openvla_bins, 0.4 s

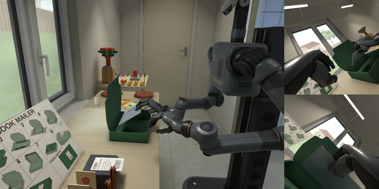R -20 90 1098, -89 32 32, -41 -85 -32, 0, tips 17 43 122, 24 57 125, 6 57 124, -13 56 120. L 63 140 831, -64 48 60, 51 85 -13, 20, tips 17 -29 123, 25 -65 125, 6 -65 124, -14 -65 121. Base. Camera 1242, 1 -96 -29

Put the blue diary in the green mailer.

113 151 137 126 132 114 0 128 128 128 128 128 128 128 128 128 128 128 128 128 128 128 128 128 128 54 128 128 128 128 128 128 128 128 128 128 128 128 128 128 128
